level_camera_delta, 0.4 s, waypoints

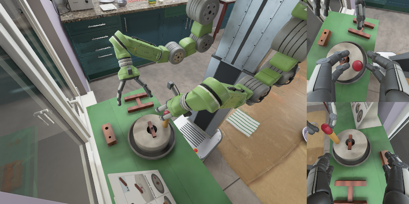R -80 483 431, 23 76 -60, -94 0 -35, 126, tips 19 -74 147, 18 74 146, -18 74 146, -18 -74 146. L 59 472 361, -38 82 43, 76 2 64, 41, tips 18 29 147, 18 -28 147, -18 -28 146, -18 29 147. Base. Camera 672, 1 76 65, 100 -1 0

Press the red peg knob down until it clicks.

R500500500t500500500i500500500m500500500r500500500 L500482500502498499501t500501500i500500500m500500500r500500500 B500500500
